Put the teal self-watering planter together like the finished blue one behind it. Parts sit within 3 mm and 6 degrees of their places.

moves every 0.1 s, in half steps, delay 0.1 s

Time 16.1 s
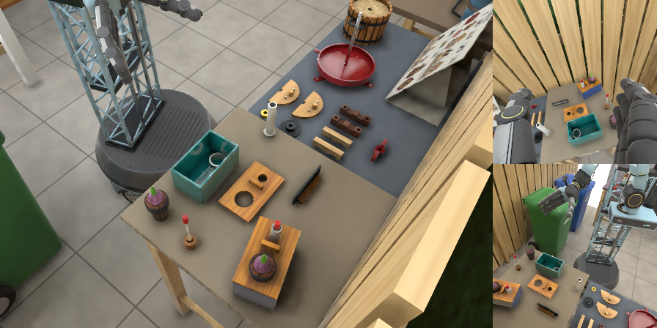C555 R462620407569534436427526436152t500408676i530590678m500590678r470590678e408500516

hold
Ri500503499r500503499
Ri500513494r500513494
Ri500520490r500520490
Ri500528483r500528483
Ri500522485r500522485
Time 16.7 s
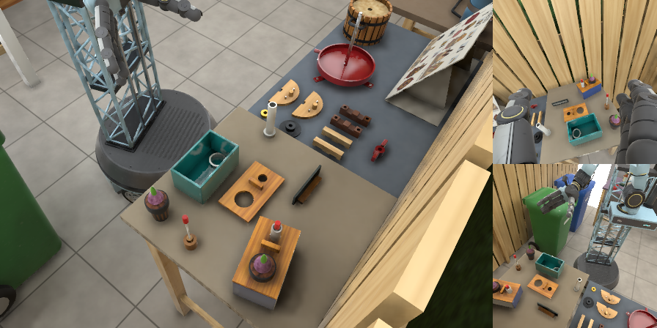C555 R462620407569534436427526436152t500408676i530605671m500590678r470605671e408500516

Ri500512491r500512491
Ri500506495r500506495
Ri500503497r500503497
hold
R506506504t500504500i500502498m500497500r500502498
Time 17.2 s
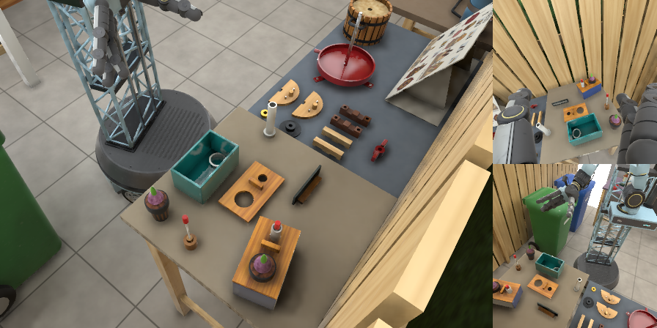C555 R462620407569534436427526436152t500407676i530622659m500590678r470622659e408500516

R514518509500496502500t500507500m500493500
R529534517500492504500t500510500m500490500
R541548522498490506500t500510500m500490500
R551560528498486506500t500510499m500490499
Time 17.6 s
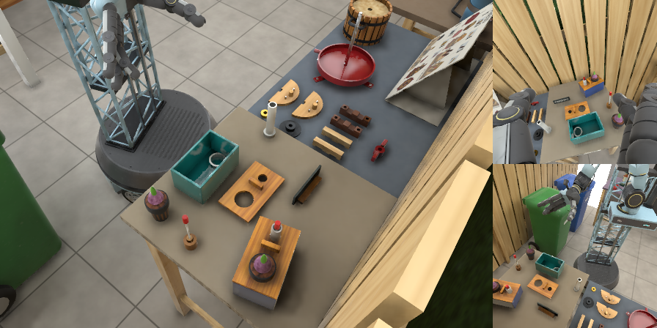C555 R464624409570535438429525435145t500414676i530622660m500583679r470622660e408501513

R555566530498484508500t500508499m500490499
R555570532498480510500t500507500m500489500
R558570534496478510500t500506500m500489500
R558570534496478510500t500507500m500489500e501534430
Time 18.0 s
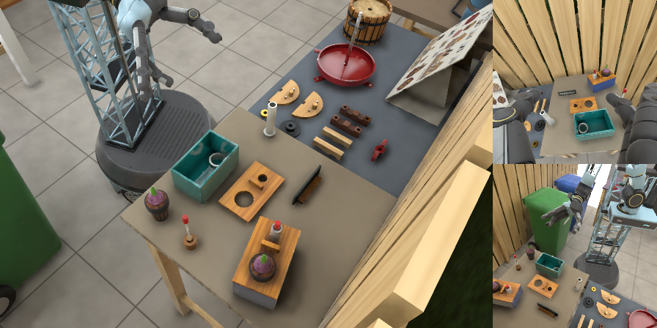C555 R476638416575539446436519426119t500425676i530622660m500568678r470622660e409506501

R557568532497478512500t500507500m500489500e505536432
R557568532497476512500t500508500m500489500
R557568532495476512500t500508499m500489500
R557570532494476510500t500509500m500488500
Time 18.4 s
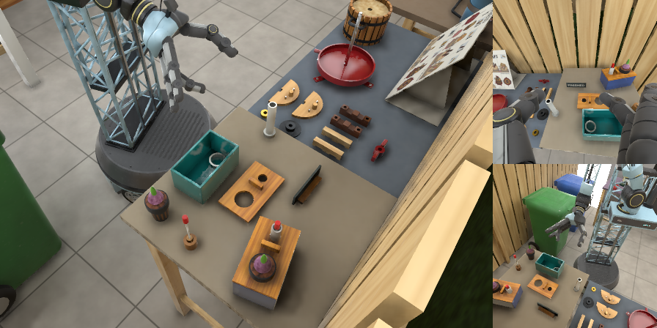C555 R488652423579543457448512416098t500433676i530622660m500555678r470622660e410513487

R557568530494476510500t500509500m500488500
R557568532494478510500t500509500m500488500
R559570531492478510500t500509500m500488500e535548440
R559570529492480510500t500509500m500495500e538550442
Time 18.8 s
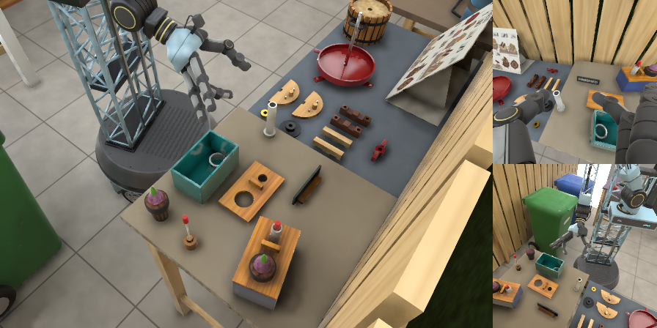C555 R500666429582547468461505408075t500443676i530622660m500541678r470622660e416522474

R557570528494482510500t500509500m500495500
R555566528496484508500t500511500m500497500
R553562524496486506500t500512500
R541550514496490504500t500512500
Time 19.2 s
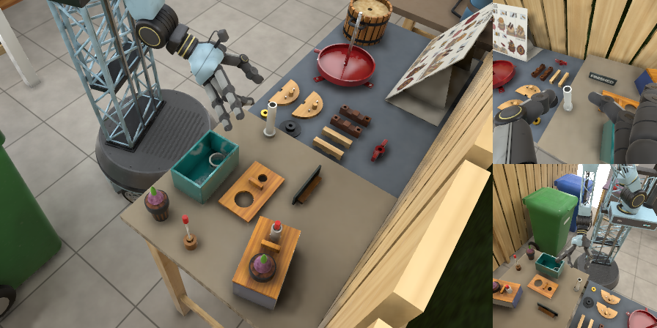C555 R512680435583550476473499404058t500453676i530622660m500535678r470622660e425532463

R528536509496494502500t500502499m500494499
R516520503498498502500t500509498i500499500m500483496r500499500
Rt500503500i500503497m500501500r500503497
Rt500504500i500503497m500499500r500503497
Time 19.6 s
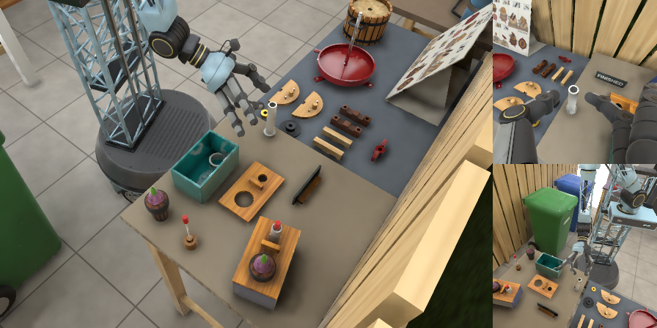C555 R517687437583551478477497403039t500462675i530620661m500525676r470620661e432539457

Rm500509502
Ri500505496r500505496
R504502500m500499501
R512514499t500504500m500496500e503516486
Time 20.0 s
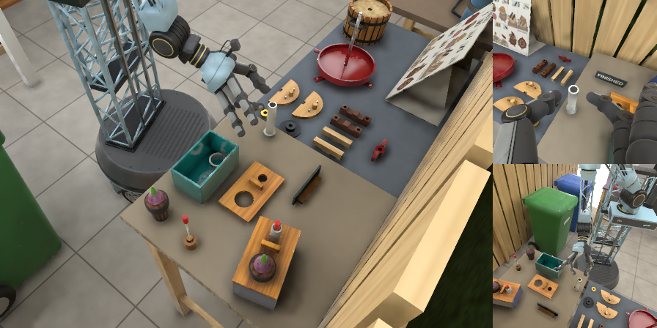C555 R517687437583551478477497403044t500464675i530620661m500531678r470620661e432539457

R522526497i500502498m500495500r500502498
R526534495t500504500
R526534493t500504500
R522526495t500501500m500498499
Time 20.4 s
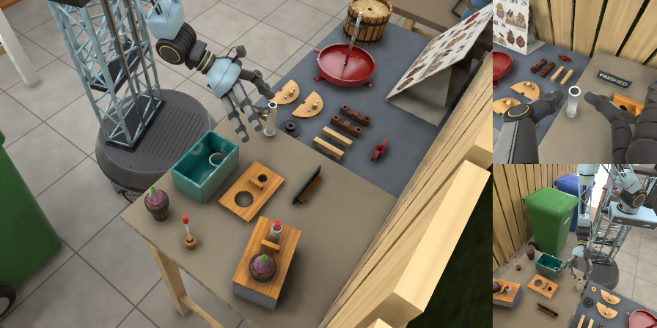C555 R521692436583551478477497403036t500468675i530624657m500527678r470624657e434543454

R516518495t500504499i500496503m500491498r500496503
R508510498t500502500i500500499m500497500r500500499
R502506500t500505501i500501499m500496501r500501499
Rt500507501m500498501
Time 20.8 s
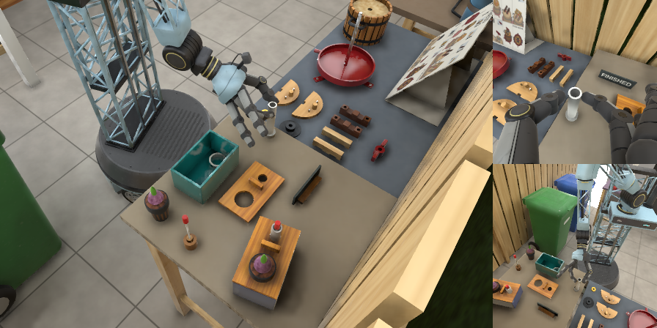C555 R524696435583551478477497403028t500471675i530622659m500522677r470622659e438548451

Rt500510501m500496501
Rt500505500m500495500
Rt500501499m500498499
Rt500505497i500496503m500488495r500496503
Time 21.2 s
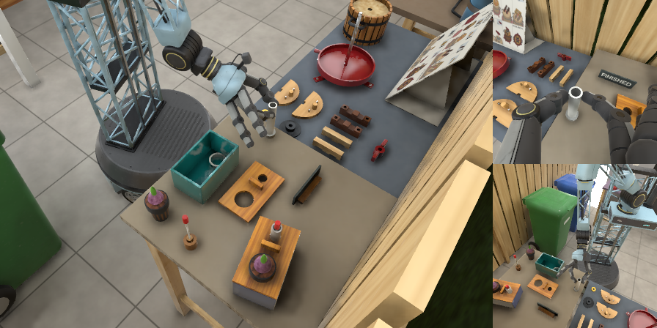C555 R524696435583551478476497403021t500477677i530625657m500521679r470625657e438548451

R500496500t500511495i500493506m500481492r500493506
R496480498t500514495i500493506m500478491r500493506
R486462493500504498500i500492506r500492506
R465446479500510498500i500492506r500492506e463452532
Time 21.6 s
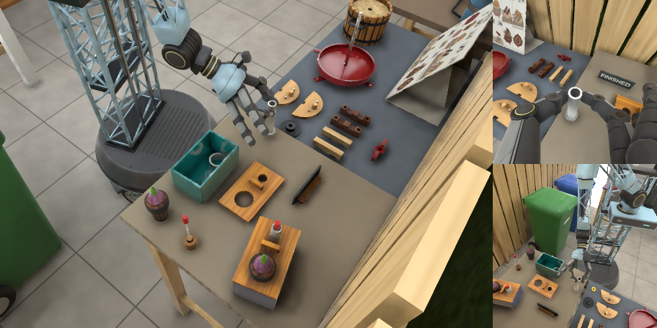C555 R523694435583551478476497403018t500478675i530618662m500519677r470618662e437546452

R446438464500516500500i500492506r500492506e452444540
R432434453500520500500i500492505r500492505
R426434451500522500500i500492505r500492505
R424436449500526500500i500492505r500492505
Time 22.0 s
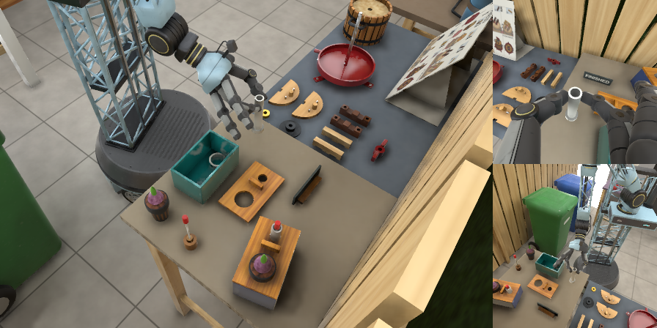C555 R512681427580551469465497406018t500478675i530608669m500519677r470608669e429536459

R424438449500526500500i500492505r500492505
R422444447500526500500i500492504r500492504e462452552
R422454445500524500500e462462544
R430472451500520500500e469480525
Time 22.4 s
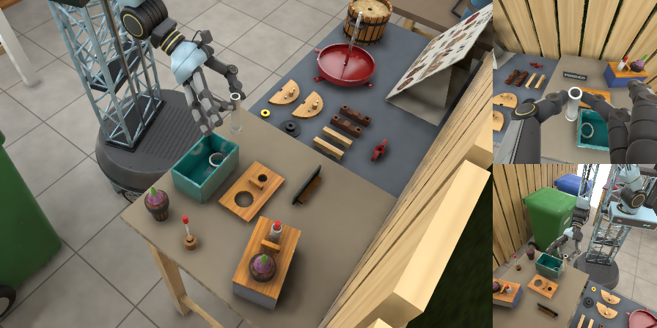C555 R497669416573551455449497414017t500478675i530599675m500519677r470599675e422524471

R444494460500514500500i500497501r500497501
R465518476500510500500
R481528487500506500500
R496520496498504500500
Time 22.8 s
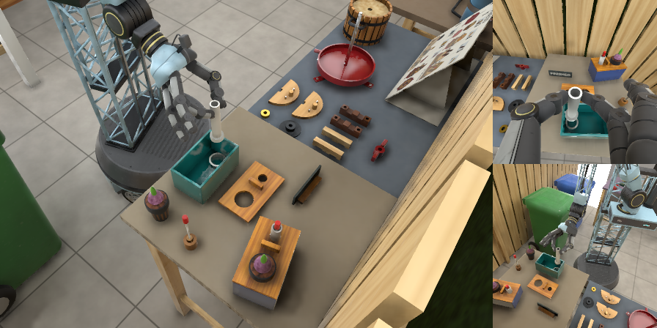C555 R486669409569551449442498419017t500478675i530595676m500519677r470595676e417523473

R500506500
hold
hold
R500504500
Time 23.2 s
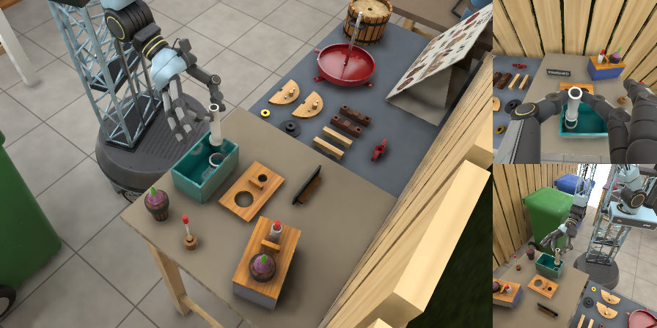C555 R486671409568551448441497420017t500478675i530595676m500519677r470595676e418524470

R500522500
R500544500500500502500
R502568498e508554444
R502580498500500502500e507566434
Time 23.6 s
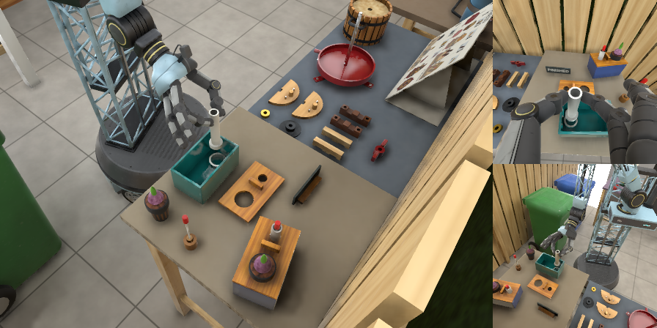C555 R486677409568551448441497420017t500478675i530595676m500519677r470595676e419528467

R500572500e505562442
R500552500
R500532500
R500524500
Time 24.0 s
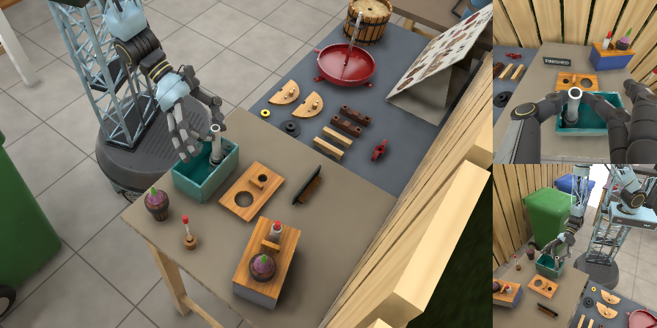C555 R486690409568552448441496419017t500478675i530595676m500519677r470595676e420539456

R500520500
R500520502
hold
R500504500
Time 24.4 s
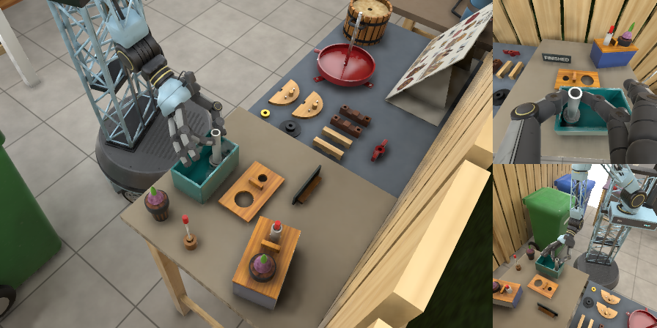C555 R486694409568552448441496420017t500478675i530595676m500519677r470595676e421543452

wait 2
Rt500507498m500489496
Rt500499500m500499500
Rm500501500
Rt500499500
Rt500499500m500500499
Rt500499500m500501500
Rt500496500m500503500
Rt500496500m500504500
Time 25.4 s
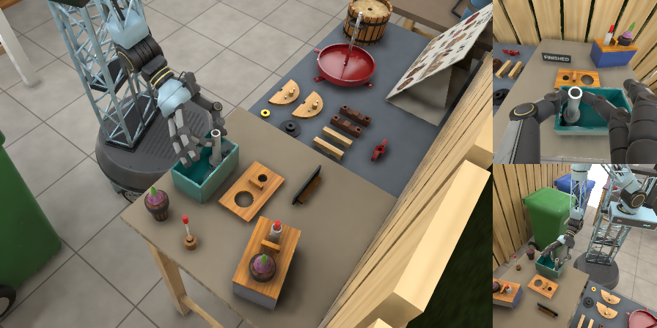C555 R486694409568552448441496420022t500476676i530595676m500521678r470595676e421544452

Rt500497500i500505498r500505498
Rt500499500i500517491r500517491
R496494504t500498500i500520489m500504500r500520489
R488482511t500497500i500518488r500518488
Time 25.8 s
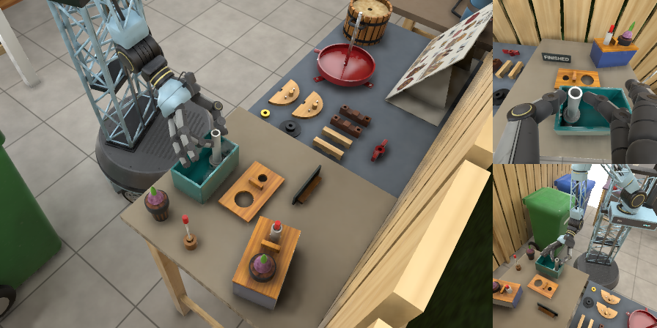C555 R486694409568552448441496420029t500472676i530598675m500525678r470598675e421544452

R475464519t500496500i500514490m500504500r500514490
R463448528t500494500i500510492m500506500r500510492e468450541
R454440536t500491500m500508500
R450434538t500491500i500503497m500509500
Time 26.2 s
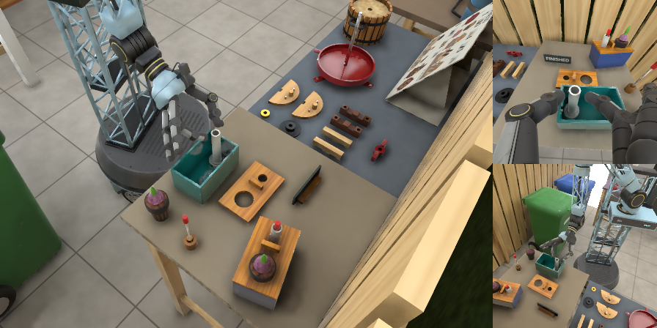C555 R482688412568552448441496420037t500469676i530622660m500529678r470622660e418538457

R456442536t500493500r500501499
R467456527
R479474515i500504496
Ri500503497
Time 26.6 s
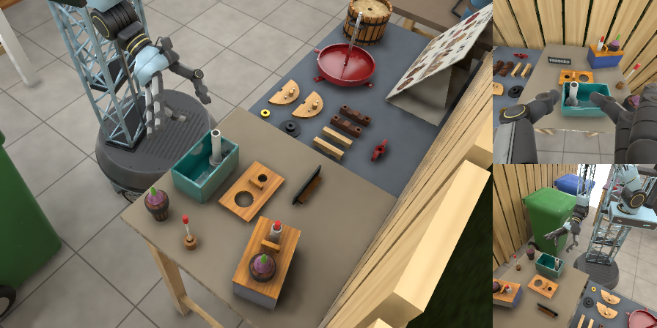C555 R473677419567552447441496420054t500460676i530621660m500538678r470624658e412526468

Rr500502498
R502500500
hold
Ri500505496
Rt500492503i500500499m500508503r500498502
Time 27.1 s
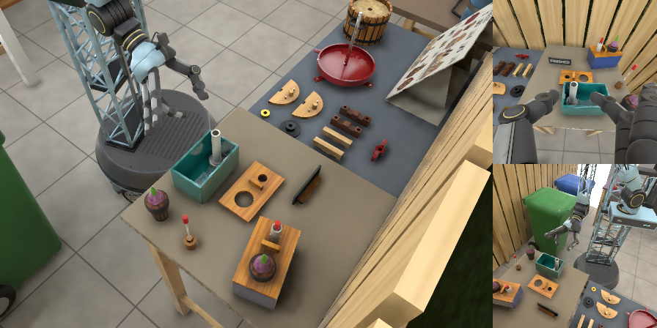C555 R472675419568552448441496420055t500460676i530620661m500538678r470623659e412525470

Rt500477505i500489508m500519504r500491507
Rt500459503i500476516m500538503r500480514
Rt500456498i500472516m500539499r500473516
Rt500470496i500479511m500528497r500481510
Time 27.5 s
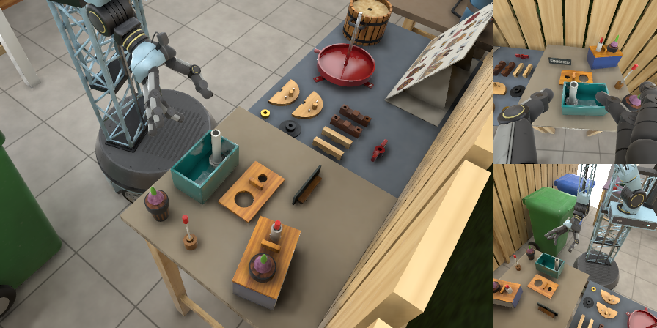C555 R472675419568552448441496420094t500440681i530612667m500558682r470611668e412525470

Rm500518496r500492503
Rt500490496r500500498
Rt500493498r500503497
Rt500498499i500498500m500499499r500501497
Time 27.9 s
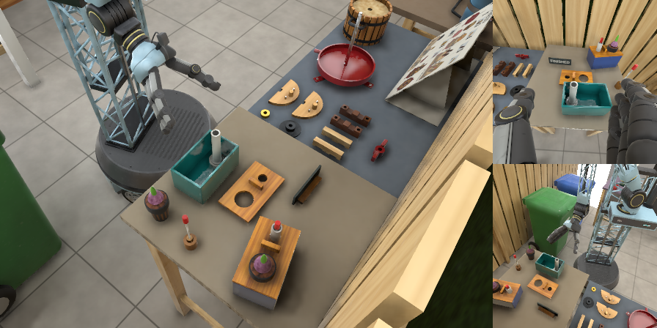C555 R472675419568552448441496420152t500412678i530592678m500587679r470587681e412525470

R508498494506500494500t500505500i500494500m500495500r500497498
R517496485511500487500t500510500i500491500m500492500r500493499e480508493
R527492475519500481500t500510500i500490500m500491500r500490500e470512489
R535490468525498477500t500510499i500490499m500490499r500490499
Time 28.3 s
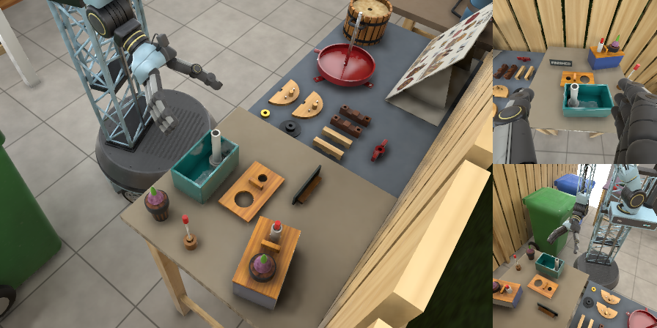C555 R474675418570551450441502420148t500413677i530585678m500585679r470585679e410526469

R535490466531498477500t500508499i500490499m500490499r500490499
R535492468535498476500t500507500i500490500m500490500r500490500
R533490471537498478500t500506500i500490500m500489500r500490500
R533490471537498482500t500507500i500489500m500489500r500489500
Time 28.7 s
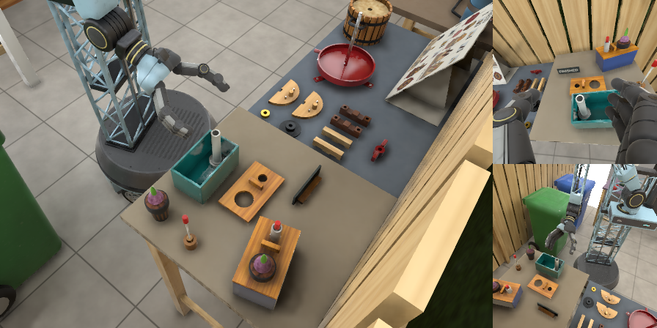C555 R480673413577549459443523421127t500423676i530573678m500573678r470573678e404529466

R531490471537496486500t500507499i500488500m500488500r500488500
R531490473540496488500t500508499i500488500m500489500r500488500
R531490473542498492500t500508499i500489500m500489500r500488500
R533490473542498496500t500509500i500489500m500489500r500489500
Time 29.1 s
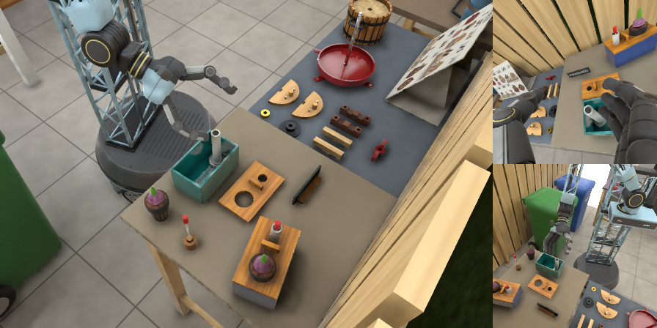C555 R487671407583549475449552432103t500431676i530558678m500558678r470558678e401532464

R533490473542498500500t500510500i500489500m500488500r500489500
R531492471540500504500t500511500i500495500m500495500r500495500
R531492471540502508500t500511500i500495500m500495500r500495500
R533494473539502512500t500510500i500496500m500497500r500497500
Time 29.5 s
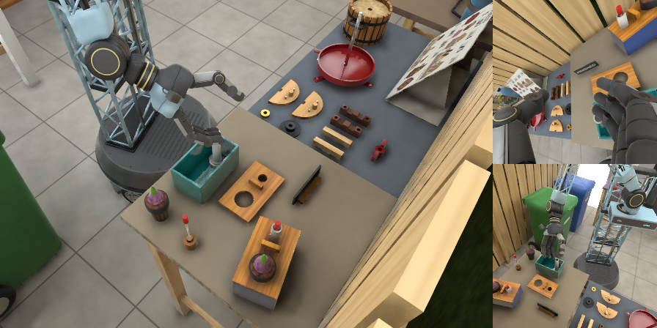C555 R493670402584553489450568447083t500440676i530547678m500546678r470547678e406533461

R533498473539504516500t500510500r500497500
R533502473537506520500t500503500m500497500r500497500
R531506475535508524500m500499500r500499500
R531508477531510527500t500502500
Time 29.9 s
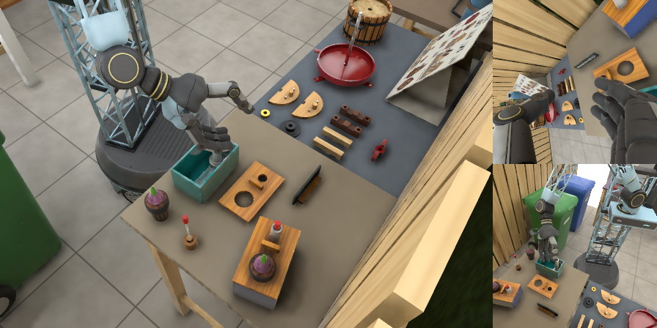C555 R500669396577563505441575470068t500452676i530543678m500543678r470543678e419535460

R529512477529512527500t500504500i500499500m500498500r500498500
R527516479527514529500t500509499i500496499m500496499r500496499
R525520481523516529500t500502500i500500501m500501500r500501500
R523522483521518531500t500501500i500501500m500502500r500501500
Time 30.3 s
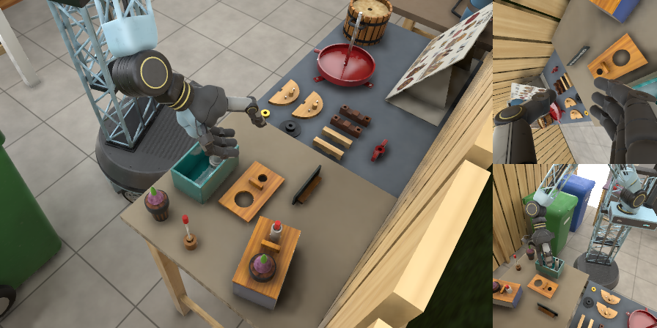C555 R505672392565574514426567490063t500455676i530542678m500541678r470541678e434537459

R519524485519520531500
R519526487517522531500i500501500m500501500r500501500
R518528489513524531500
R516532491513524533500
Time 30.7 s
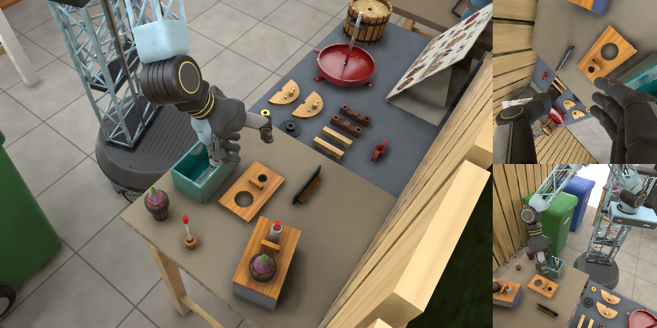C555 R509677389550584518414550509063t500456676i530542678m500542678r470542678e449541459

R514534491511526534500
R514534491507526532500
R512536493505526532500
R510538496503528532500
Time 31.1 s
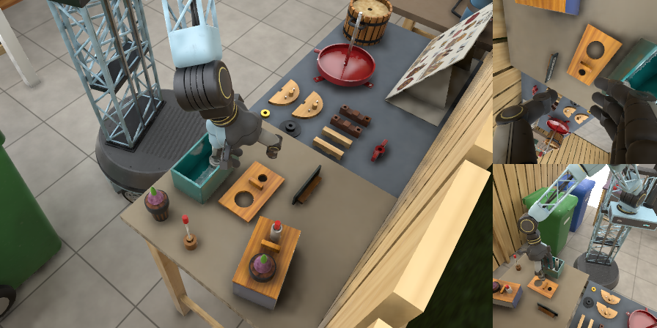C555 R512684387534592518408528528063t500456676i530543678m500542678r470542678e464547462

R508542498501528532500
R508544498499528530500
R506544498497528530500
R506546500495528528500
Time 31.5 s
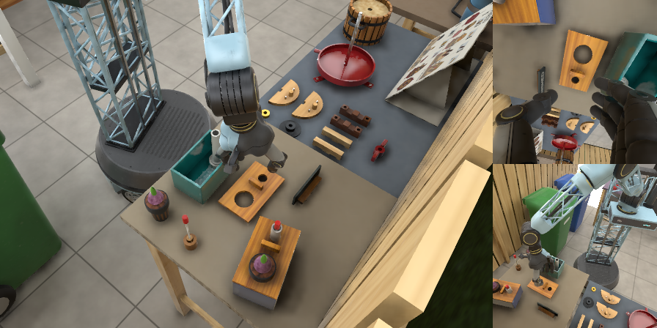C555 R513692386517597515412508546063t500456676i530543678m500542678r470542678e479554465

R506540500495522522500
R502530502497514514500
R498516500498506508500
hold
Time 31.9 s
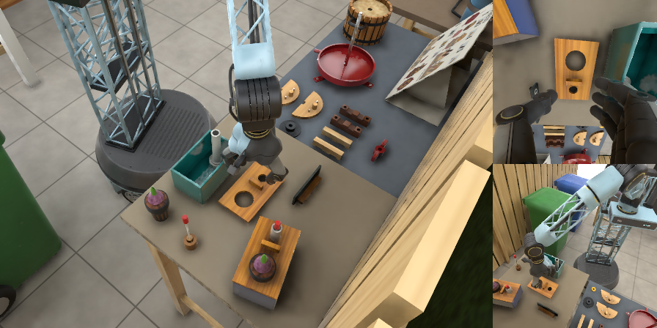C555 R514700386504599511419496559063t500456676i530543678m500542678r470542678e490561468

hold
hold
hold
R500522502t500503500i500496500m500497500r500497500
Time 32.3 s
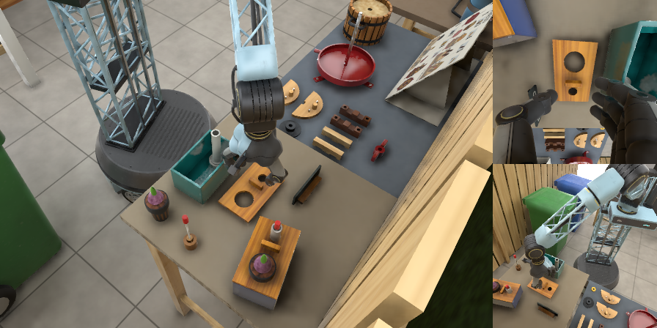C555 R514701386502599510420496560063t500456676i530543678m500542678r470542678e491562469

R502542504498502500500t500505500i500495500m500495500r500495500
R502560506i500495500
R502556504t500502500i500499500m500499500r500499500
R500546504t500509498i500495499m500496499r500496499
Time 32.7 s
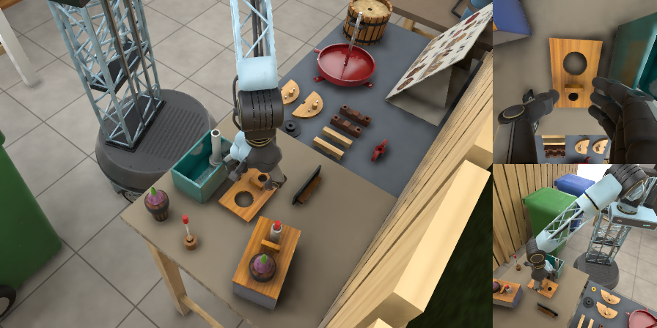C555 R514708386502600510420496560056t500459676i530539678m500539678r470539678e492566467

R500532502t500501500i500499500m500499500r500499500
R502516502498500498500t500507499i500496500m500496500r500496500
Rt500498501i500500501m500500501r500500501
hold
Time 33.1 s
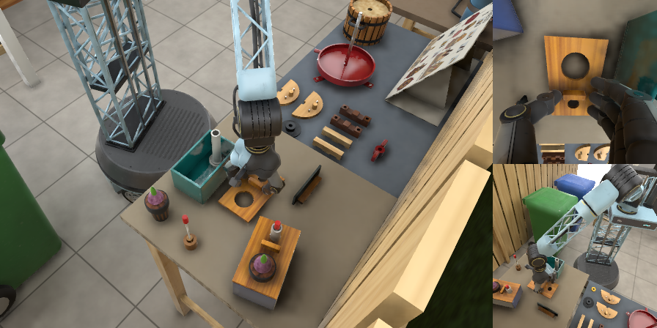C555 R514715387502600509420496560050t500463675i530536678m500537678r470537678e493570466

R500500500t500500501i500499500m500499500r500499500
Rt500504501i500494500m500495500r500495500
Rt500505500
Rt500505500i500494500m500495500r500495500
Rt500506500i500495500m500495500r500495500
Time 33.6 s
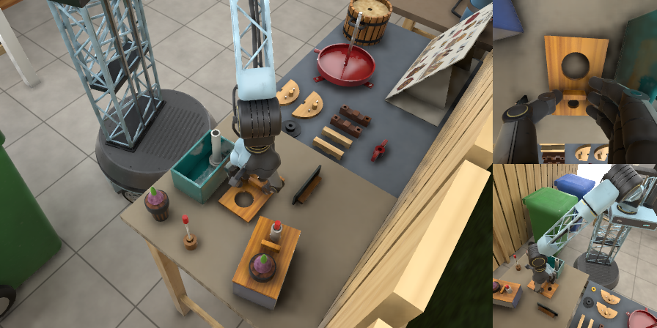C555 R515715387503600509420497560044t500466676i530532678m500533678r470533678e493570466

Rt500501500i500499500m500499500r500499500
Rt500508498i500496499m500495499r500497499
Rt500516494i500493497m500490497r500493498
Rt500521492i500490496m500487496r500491497
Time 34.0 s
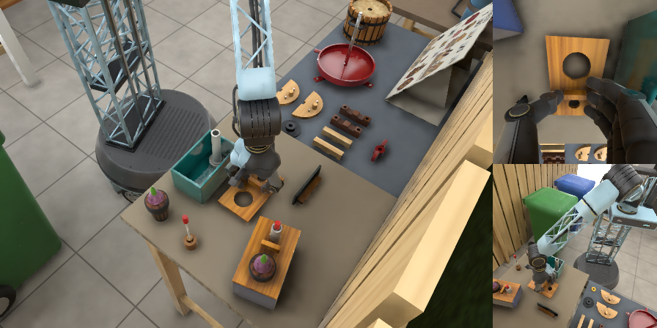C555 R515715387503600509420497560041t500468676i530528678m500532679r470529678e493570466

Rt500518494i500493498
R500498500i500495499m500483496r500495499
R500482500t500512496i500498500m500481495
R498458502t500511497m500482496
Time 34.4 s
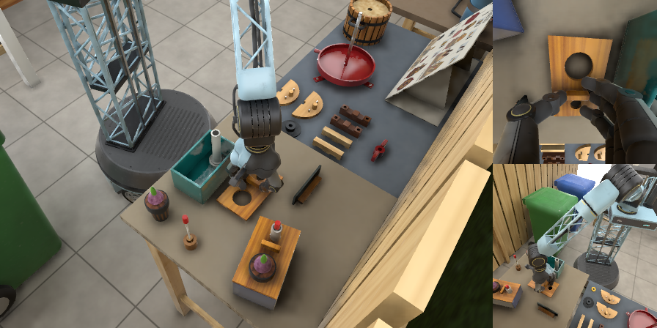C555 R515715387503600509420497560038t500474674i530519675m500536679r470521675e493570466

R496426502500498500500t500509498i500501501m500485497r500501501
R492404504t500507498i500502501r500502501
R484392507t500506499i500502501m500486498r500503501
R475392513502498500500t500504499i500503501m500487498r500503501
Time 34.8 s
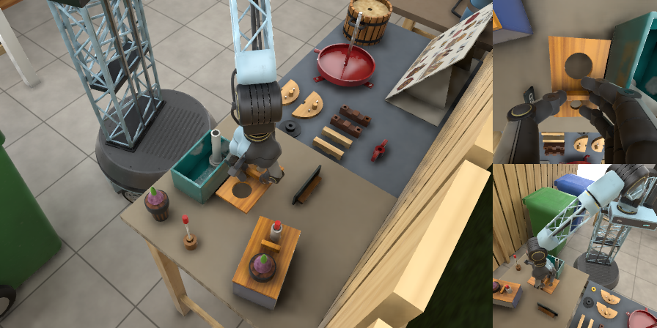C555 R514705387503600509420497560038t500474675i530519675m500536679r470520676e491561470

R459400522502496500500t500503499m500488498r500503501
R443412528t500503499i500503501m500489498r500503501
R423434535500496502500m500490498
R412454542t500503499m500489497
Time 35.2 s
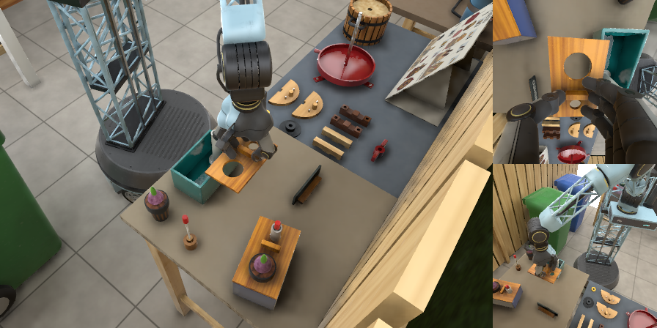C555 R506683391503600509419497558039t500471675i530522677m500534679r470523677e485546477

R406476544t500504499m500489497
R412490540502498500500t500505499
R435506529t500508499i500499500m500489498r500499500
R463516518t500509498
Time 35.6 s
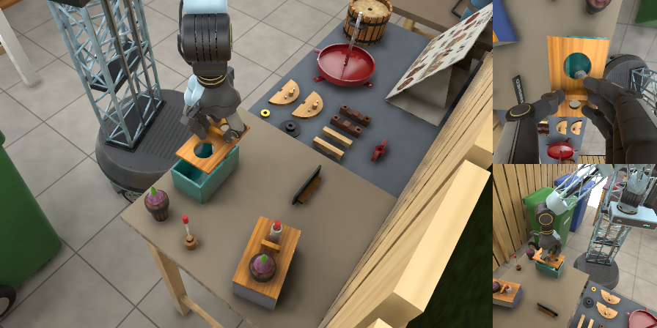C555 R488676399503600509418497557039t500470676i530523677m500533679r470524677e476534482

R486516509m500488498
Rt500507498m500489498
Rt500505499m500490498
Rt500504499i500501500m500491498r500501500
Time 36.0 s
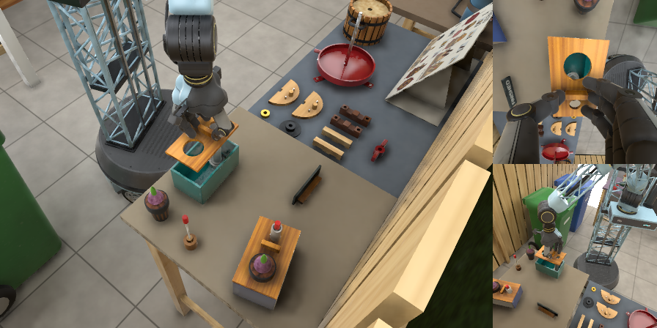C555 R483679401503600509418497557039t500471676i530522677m500533679r470524677e475534482

Rt500503499i500502501r500502500
R502502498498500502500t500502499m500492498
R504506496496500506500
R506512494496500508500t500504499m500491498
